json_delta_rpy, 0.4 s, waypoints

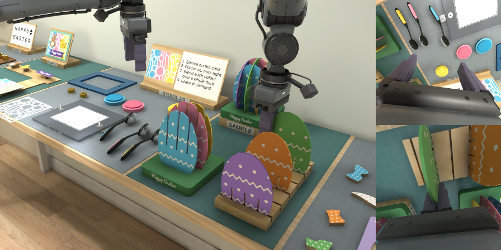R 481 -25 94, -5 -3 -100, -86 -50 6, 6. L 254 299 204, 0 0 -100, 0 100 0, 94. Base. Camera 14 -620 491, 36 81 -46, 92 -39 1

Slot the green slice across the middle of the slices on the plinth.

{"right": {"position": {"x": -10.9, "y": 3.1, "z": 55.3}, "rotation": {"roll": 0.3, "pitch": -0.3, "yaw": 4.6}, "grip": 0.00}, "left": {"position": {"x": 0.1, "y": 0.0, "z": 0.0}}, "base": {"forward": 0.0, "left": -0.1, "turn_left": 0.0}}
